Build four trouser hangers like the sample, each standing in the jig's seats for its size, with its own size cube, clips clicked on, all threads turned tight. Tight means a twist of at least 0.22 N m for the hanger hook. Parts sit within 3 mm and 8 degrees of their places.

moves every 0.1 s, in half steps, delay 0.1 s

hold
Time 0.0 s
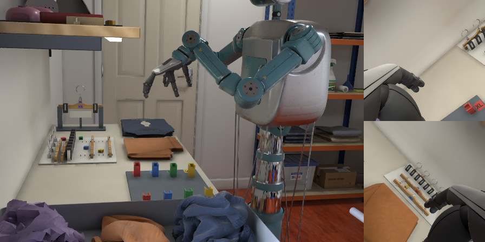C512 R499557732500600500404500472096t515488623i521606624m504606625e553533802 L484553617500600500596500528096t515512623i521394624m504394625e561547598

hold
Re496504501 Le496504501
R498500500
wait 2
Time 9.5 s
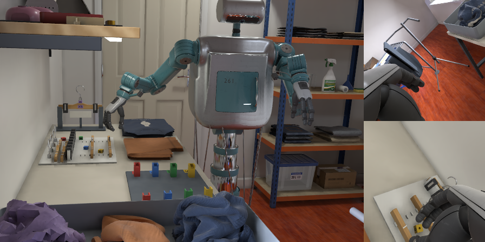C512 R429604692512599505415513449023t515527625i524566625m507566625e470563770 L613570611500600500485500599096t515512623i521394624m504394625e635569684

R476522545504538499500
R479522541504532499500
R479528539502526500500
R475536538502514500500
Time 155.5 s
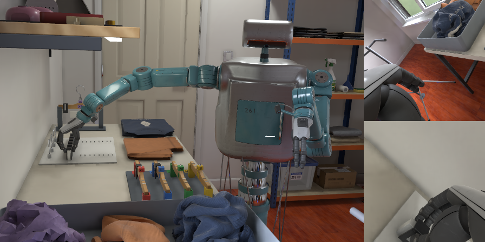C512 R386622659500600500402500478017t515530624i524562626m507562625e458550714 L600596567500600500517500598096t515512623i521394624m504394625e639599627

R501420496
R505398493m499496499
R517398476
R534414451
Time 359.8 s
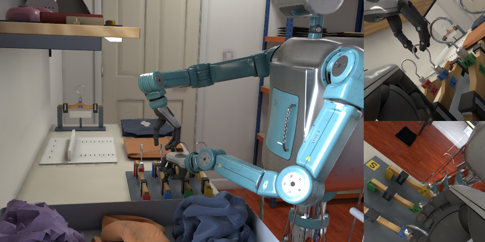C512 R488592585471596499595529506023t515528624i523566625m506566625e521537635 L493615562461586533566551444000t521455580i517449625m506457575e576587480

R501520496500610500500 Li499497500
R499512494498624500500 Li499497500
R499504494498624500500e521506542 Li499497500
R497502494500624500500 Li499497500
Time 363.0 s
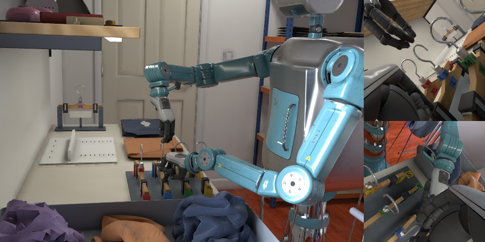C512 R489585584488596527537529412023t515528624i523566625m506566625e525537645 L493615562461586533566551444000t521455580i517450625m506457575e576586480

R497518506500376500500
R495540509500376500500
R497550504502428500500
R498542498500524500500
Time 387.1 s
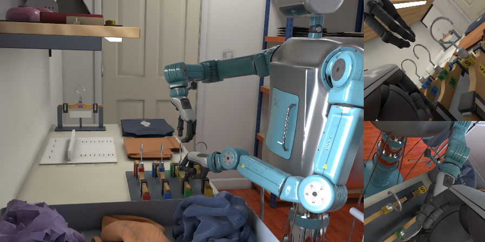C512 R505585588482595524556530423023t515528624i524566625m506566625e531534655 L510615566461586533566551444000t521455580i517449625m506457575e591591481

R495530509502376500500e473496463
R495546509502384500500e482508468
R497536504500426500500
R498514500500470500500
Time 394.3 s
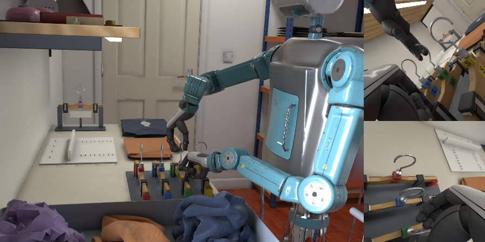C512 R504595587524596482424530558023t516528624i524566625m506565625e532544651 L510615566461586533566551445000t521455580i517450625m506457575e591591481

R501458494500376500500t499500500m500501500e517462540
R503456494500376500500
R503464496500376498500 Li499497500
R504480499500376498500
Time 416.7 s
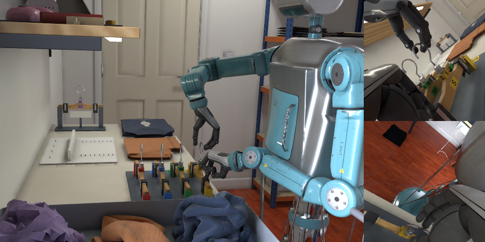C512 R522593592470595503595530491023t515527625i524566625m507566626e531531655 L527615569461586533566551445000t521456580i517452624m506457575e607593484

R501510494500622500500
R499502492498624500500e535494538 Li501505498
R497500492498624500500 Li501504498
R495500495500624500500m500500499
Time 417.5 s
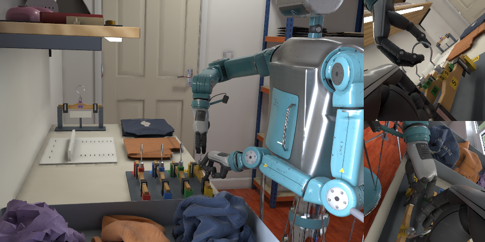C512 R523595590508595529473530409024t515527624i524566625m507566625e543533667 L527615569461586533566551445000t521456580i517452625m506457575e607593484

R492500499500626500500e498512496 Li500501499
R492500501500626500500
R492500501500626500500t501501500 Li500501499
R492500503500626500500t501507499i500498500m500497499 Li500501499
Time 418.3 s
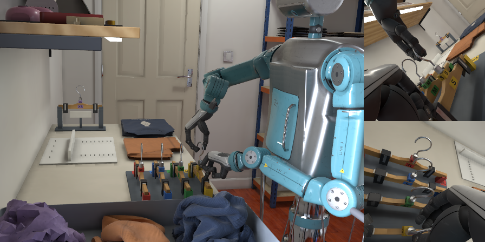C512 R521595590525596485416529545009t515537622i523561624m506561623e539543659 L527615569461586533566551445000t521456580i517450625m506457575e607593484

R498494500502468500500t500497501i501502501m500502501
R499480496500400498500i500501501m500501501
R503464494500378498500t500490502i500505501m500505502
R503456494500376500500t500490502m500504501 Li500499500
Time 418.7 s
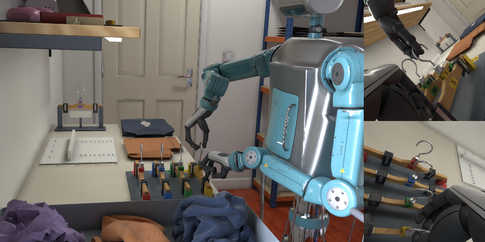C512 R521592590529596493407529522012t515535623i524562625m506562624e537538660 L527615569461586533566551445000t521456580i517450625m506457575e607593484

R503460496500376500500t500493501
R506474497500376498500t500498500
R506488499500376498500
R504498501498374500500
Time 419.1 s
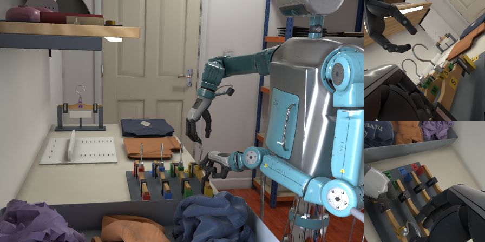C512 R522585590524595518424530442024t515527624i524566625m506566625e542530667 L527615569461586533566551445000t521456580i517450625m506457575e607593484

R504502503498374500500e500486502
R504502503500376500500 Li500499500
R502500504500376500500
R503500506500376500500
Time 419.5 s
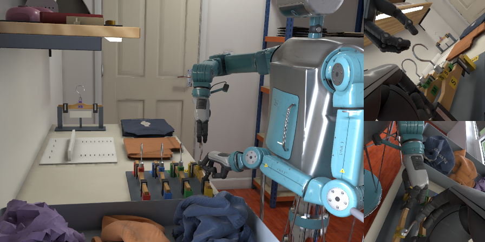C512 R523585590501595530498530405024t515527624i524566625m506566625e543527668 L527615569461586533566551445000t521456580i517450625m506457575e607593484

R503500508500374500500 Li500498500
R501504508502374500500
R499506508500376500500e463500460
R497522508500376500500e465502460
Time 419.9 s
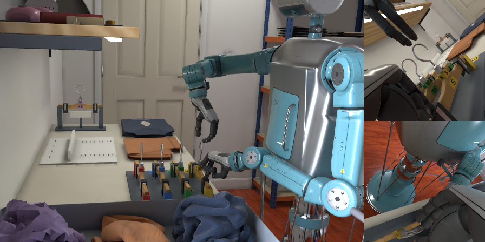C512 R523586591477595519573530439024t515527624i524566625m506566625e537529662 L527615569461586533566551445000t521456580i517450625m506457575e607593484

R495542507500376500500
R496548502500438500500
R500540498500534500500
R499524496500600500500 Li499499500
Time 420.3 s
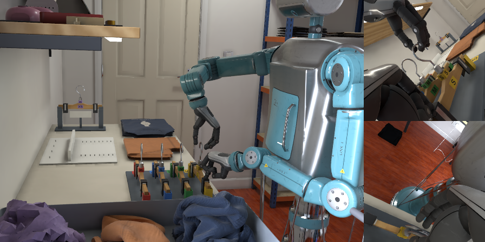C512 R522593591471595504595530489024t515527624i524566625m506566625e531531655 L527615569461586533566551445000t521456580i517449625m506457575e607593484

R499512496500622500500
R499504494500624500500
R497500494500624500500e533492534 Li499498500
R495500495500624500500
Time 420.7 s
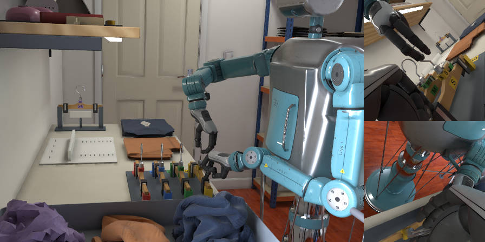C512 R523595591483595525554530422024t515527624i524566625m506566625e537533662 L527615569461586533566551445000t521456580i517449625m506457575e607593484

R493500495500624500500
R493500495498624500500
R494500497498626500500
R492500499500626500500m500499500
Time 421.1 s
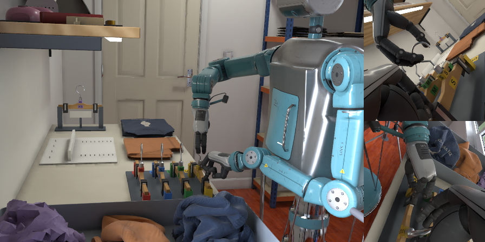C512 R523595590508595529473530408025t514527624i524566625m506567625e543532667 L527615569461586533566551445000t521455580i517449625m506457575e607593484

R490502501500626500500
R492502501500624500500t502501501e486510486
R492502503500624500500
R493500505500626500500
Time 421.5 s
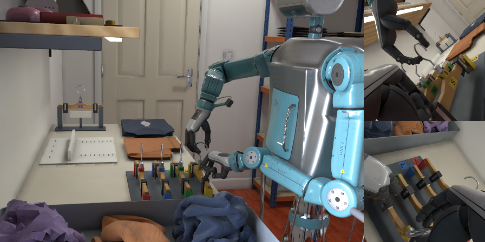C512 R522595590527595512412530463025t515527625i524566625m507567626e543535666 L527615569461586533566551445000t521455580i517449625m506457575e607593484

R495502507500626500500t501501500
R495502507500624502500e470534457
R497502506500624500500m500499499e468524456
R499500504500564500500t501501499e479498476 Li500499500
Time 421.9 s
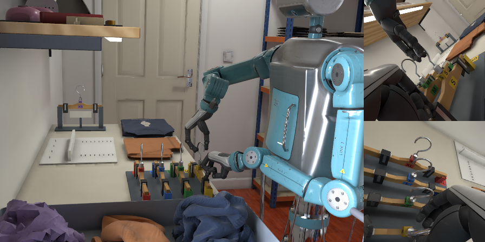C512 R521595590527596488411529536024t515527625i524566625m507567625e538541659 L527615569461586533566551445000t521455580i517449625m506457575e607593484

R498494498502468500500
R499480496500400500500m500499500
R501464494500378500500t500499500
R503456494500374500500t499499500m500500501
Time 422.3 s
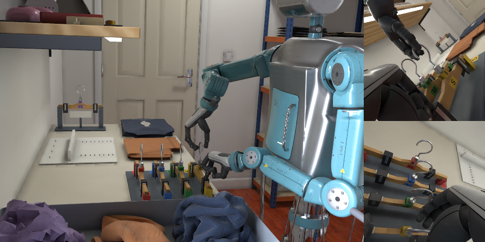C512 R521593590528596490410529533022t516528624i524566625m507566625e537538660 L527615569461586533566551445000t521455580i517449625m506457575e607593484

R503460496500374500500
R504474498498376498500m500501500
R504488499498376498500
R504496501500376500500
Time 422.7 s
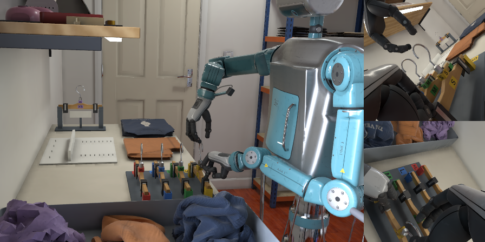C512 R522585590524595518424530442023t515528624i524566625m507566625e542530667 L527615569461586533566551445000t521455580i517449625m506457575e607593484

R504500503500376500500
R504502503500376500500e487492492
R504502503500374500500
R503500506500374500500
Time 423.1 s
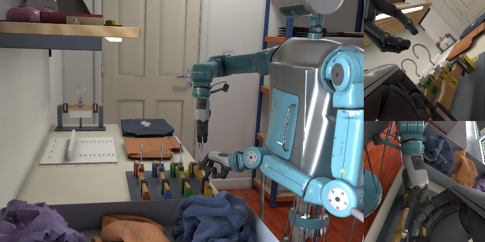C512 R523585590504595530487530406024t515528624i524566625m507566625e543528668 L527615569461586533566551445000t521455580i517449625m506457575e607593484

R501500508500376498500
R499502508500376498500
R499506508500374500500e465500464
R497522506500374500500e465504462 Li500500499
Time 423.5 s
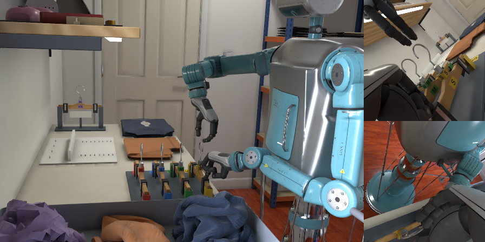C512 R523585592478596519573530438024t515528624i524566625m507567625e537529662 L527615569461586533566551445000t521455580i517449625m506457575e607593484

R495542507500376500500e469514460
R495542505500408500500
R496522502500454500500
hold
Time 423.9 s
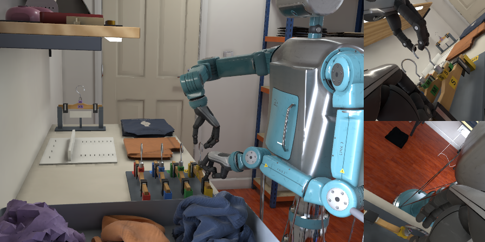C512 R522592592471596499595529504024t515528624i524566625m507567625e531531655 L527615569461586533566551445000t521455580i517449625m506457575e607593484

hold
R500502500500510500500
R500512498500550502500
R501522496500596502500
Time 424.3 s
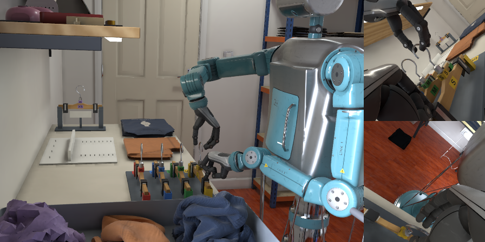C512 R522593592470596501596530500024t515528624i524566625m507567625e530532654 L527615569461586533566551445000t521455580i517449625m506457575e607593484

R501516494500620500500
R499506494498624500500
R497502494498624500500e535494536
R497500494500624500500
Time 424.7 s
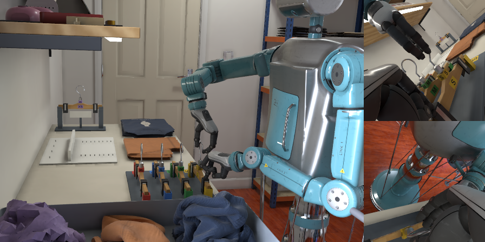C512 R522595591477595520571530437024t515527624i524566625m507567625e536534661 L527615569461586533566551445000t521455580i517449625m506457575e607593484

R495500495500624500500
R495502495500624500500
R493500495498624500500 Li500499500
R494500497498624500500m499499500
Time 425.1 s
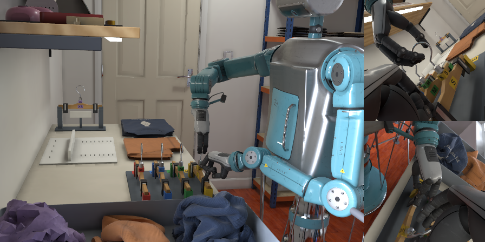C512 R523595591504595531485531406024t514527624i524566625m507567625e542533666 L527615569461586533566551445000t521455580i517449625m506457575e607593484

R492500499500626500500t502500500
R492502501500626500500e495514491
R492500501500626500500e486520484
R492500503500624500500t502501501m500499500e479526474
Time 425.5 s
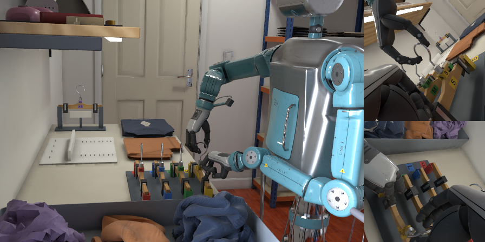C512 R522595590526595516417530452024t515527624i524566625m506567625e544536667 L527615569461586533566551445000t521455580i517449625m506457575e607593484

R493502505500624500500e473530463
R495502505500624502500
R497500506500626500500
R499500506502610500500m501499500e465506460
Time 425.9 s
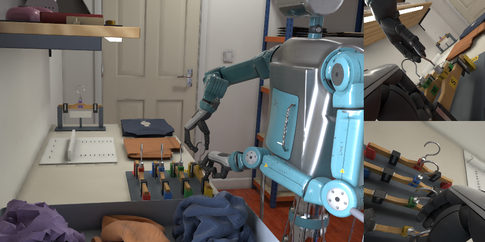C512 R521595590527596489411530534024t515527625i524566625m506567625e539542661 L527615569461586533566551445000t521455580i517449625m506457575e607593484

R498498502502526500500t502501499e476470489
R498490496502436500500
R501474494500388498500
R503458494500376498500t499499500
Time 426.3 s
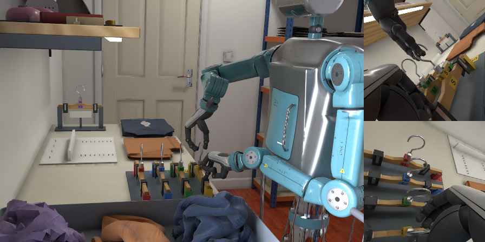C512 R521594590526596486415529544023t516528624i524566625m507566625e536539658 L527615569461586533566551445000t521455580i517449625m506457575e607593484

R503456496500374500500m499501500
R504464498500376500500
R506480499500376500500
R506494499500376498500
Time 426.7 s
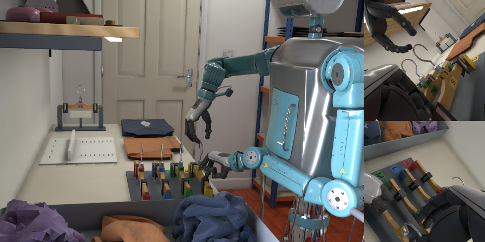C512 R522585590526595516417530453024t516527624i524566625m506566625e541531666 L527615569461586533566551445000t521455580i517449625m506457575e607593484

R504500501500376498500
R504502503498376498500e496488499
R504502503498374500500
R503500506500374500500
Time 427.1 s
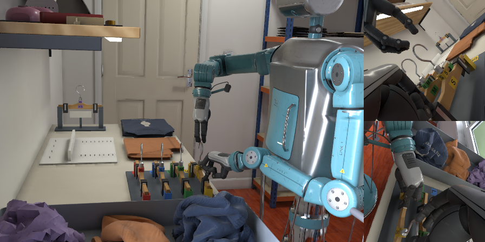C512 R523585590505595530485530406024t516527624i524566625m506567625e543528668 L527615569461586533566551445000t521455580i517449625m506457575e607593484

R503500506500376500500
R501502508500376500500 Li499500499
R499504508500374500500e465502466
R497510508500374500500e465500462
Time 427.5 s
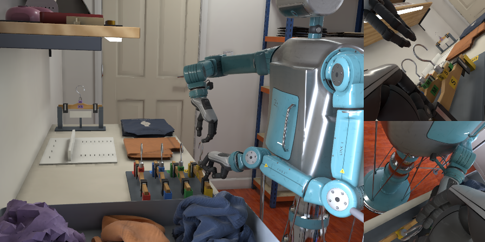C512 R523585591480595522564530429024t516527624i524566625m506567625e538529663 L527615569461586533566551445000t521455580i517449625m506457575e607593484

R497530506500376500500e467510460
R497548504500392500500e473518463
R498546502500474500500
R500534498500564500500 Li500500499
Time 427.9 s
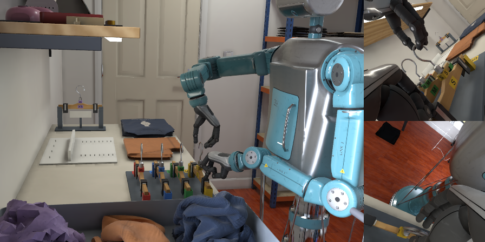C512 R522592592470595502595530495024t516527624i524566625m506567625e531530656 L527615569461586533566551445000t521455580i517449625m506457575e607593484

R501518496500614500500
R499506492500624500500
R497502492500624500500
R497502492500624500500
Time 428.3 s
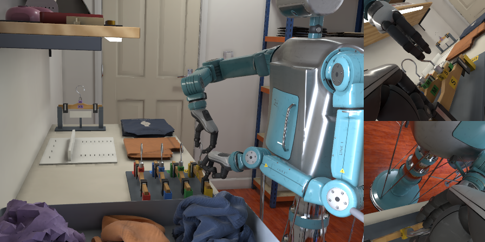C512 R523595591480595523564530430024t515527625i524566625m506567625e536533661 L527615569461586533566551445000t521455580i517449625m506457575e607593484

R495500495500626500500e530494528
R493500495500626500500t500501500m501499500
R494500497500624500500
R494502499498624500500
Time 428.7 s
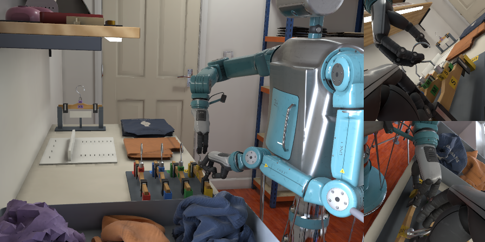C512 R523595590505595530485531406025t515527625i524566625m507567626e542533666 L527615569461586533566551445000t521455580i517449625m506457575e607593484

R492502499498624500500
R492500501500626500500
R492500501500626500500m499499499
R492502503500626500500t502501499e476518473
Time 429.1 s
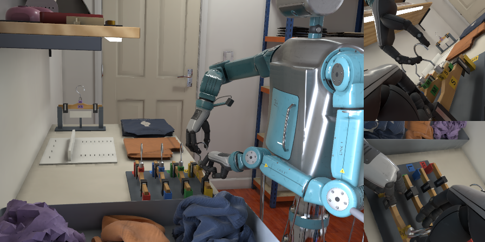C512 R522595590526595515417530452024t514527625i524566625m507567626e544536667 L527615569461586533566551445000t521455580i517449625m506457575e607593484

R493502505500624500500e469518466
R495500505500624502500e469528460
R497500506500626500500
R497500506500610500500e471516461
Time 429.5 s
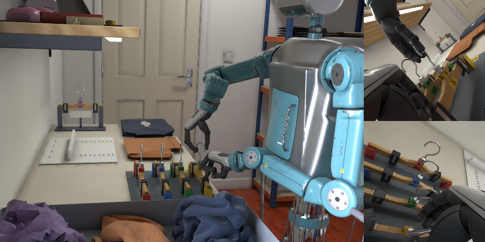C512 R521595590527596489411530534023t515528624i524566625m506566625e539540661 L527615569461586533566551445000t521455580i517449625m506457575e607593484

R498498502502526500500t502500501
R498490496502434500500e503464520
R501474494500386498500t501500501m500500501
R503458494500376500500t499500500
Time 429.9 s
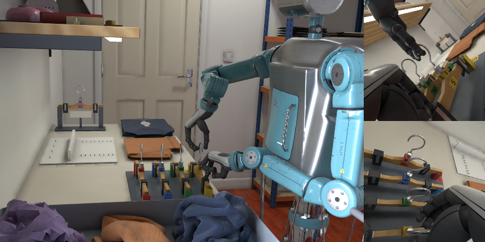C512 R521594590528596490411530535023t516528624i524566625m506566625e536540658 L527615569461586533566551445000t521455580i517449625m506457575e607593484

R503456496500376500500
R503464496500376500500
R504480498498376498500
R506494499498376498500
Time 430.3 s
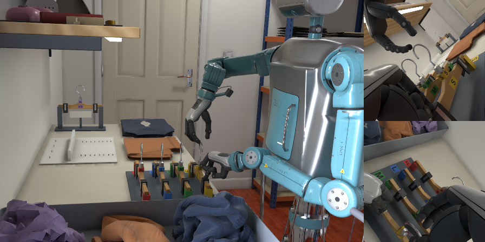C512 R522586589525595516417530453023t516528624i524566625m506566626e541531666 L527615569461586533566551445000t521455580i517449625m506457575e607593484

R506500501500376500500
R504500503500376500500
R504500503500374500500
R503500506500374500500
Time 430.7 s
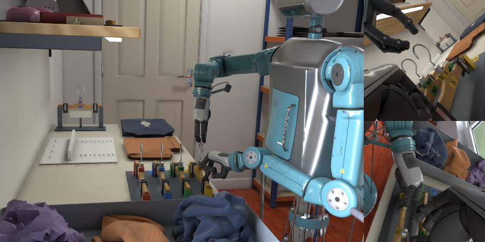C512 R523585590505595530485530406023t515527624i524566625m506566626e543529668 L527615569461586533566551445000t521455580i517449625m506457575e607593484

R503502508500374500500e471496475
R501502508500376500500
R499504508500376500500
R497510506500376500500
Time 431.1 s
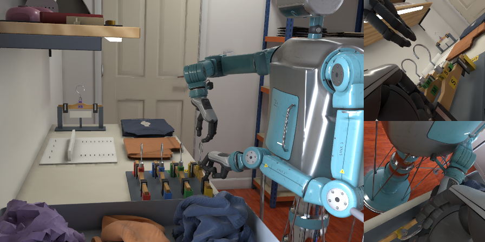C512 R523585591479595522564530429023t515527624i524566625m506566626e538529663 L527615569461586533566551445000t521455580i517449625m506457575e607593484

R497530506502374500500
R497546506502384500500e471514461
R497536504500426498500
R496514502500470500500
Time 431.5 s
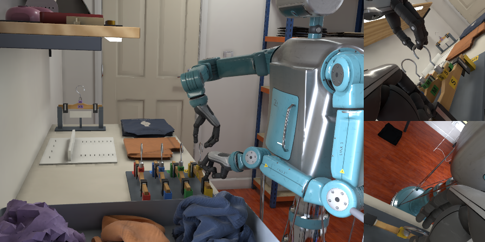C512 R522592592470595500595530500023t515527624i524566625m506566626e531531656 L527615569461586533566551445000t521455580i517449625m506457575e607593484

R498502500
hold
hold
R500512498500550500500
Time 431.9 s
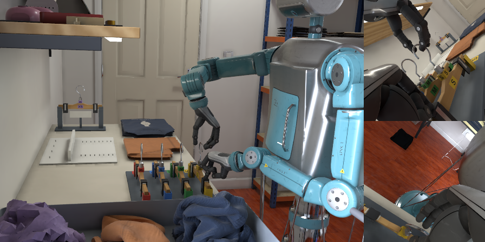C512 R522592592470595499595530506023t515527624i524566625m506566626e530532654 L527615569461586533566551445000t521455580i517449625m506457575e607593484

R501522496500600500500
R501518496498622500500
R499506494498624500500
R499502492498624500500e535494536
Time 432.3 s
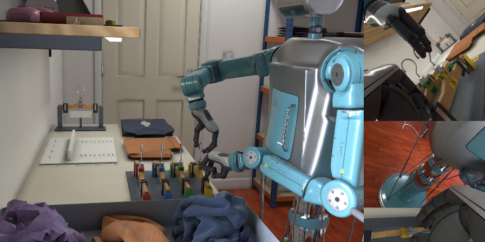C512 R522595592475595517578530445023t515527624i524566625m506566626e535534659 L527615569461586533566551445000t521455580i517449625m506457575e607593484

R497500492500624500500
R495500495500624500500m500500499
R495500495498624500500
R494500497498624500500
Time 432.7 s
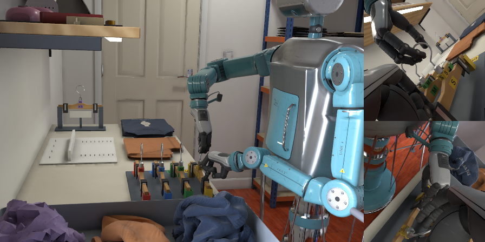C512 R523595591494595530517531406024t515527624i524566625m506566626e541533665 L527615569461586533566551445000t521455580i517449625m506457575e607593484

R492500497498624500500
R492502497500624500500
R492502499500626500500
R492500501498626500500e486520482
